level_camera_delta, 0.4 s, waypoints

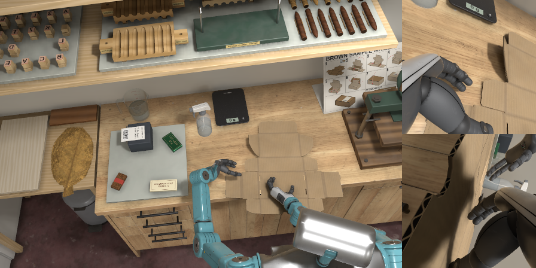R 234 1665 757, 31 53 79, -91 -8 41, 74, tips 9 3 124, 17 92 125, 4 91 125. L 29 1625 825, 90 44 0, 24 -48 -84, 70, tips 15 -4 124, 21 -89 125, 4 -89 126. Base. Camera 1676, -7 84 53, 100 8 0

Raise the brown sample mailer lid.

R501508499498500500499t506501501i504499500m500500500 L497513482500500500499t500501500i500500500m499500500 B500500500
